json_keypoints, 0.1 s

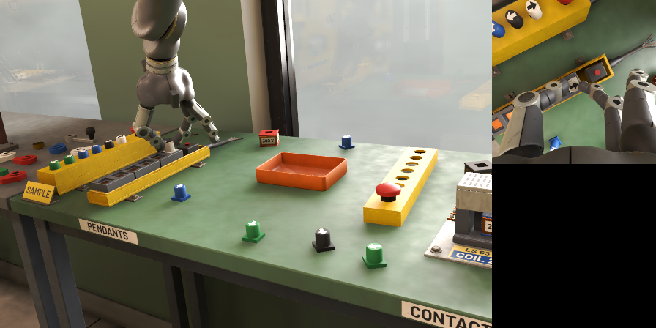R 555 287 73, 11 37 -92, 99 -15 5, 16, tips 0 -21 175, 30 105 172, 0 18 177, -30 95 176. Base. Camera 97 -714 371, 51 79 -32, 82 -57 -10
{"arm": {"points": [541.9, 243.4, 183.5, 537.1, 290.1, 71.6, 572.2, 284.7, 73.5], "thumb": [0.0, -20.9, 175.1], "index": [30.3, 105.3, 172.1], "middle": [0.0, 18.0, 177.2], "ring": [-30.3, 94.9, 176.5]}, "base": [0.0, 0.0, 0.000]}

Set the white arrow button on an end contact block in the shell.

{"arm": {"points": [542.1, 243.5, 182.5, 536.7, 290.2, 70.6, 573.0, 284.7, 72.6], "thumb": [0.0, -22.9, 175.1], "index": [30.3, 106.6, 171.8], "middle": [0.0, 19.0, 177.2], "ring": [-30.3, 94.5, 176.6]}, "base": [-0.2, 0.0, 0.000]}
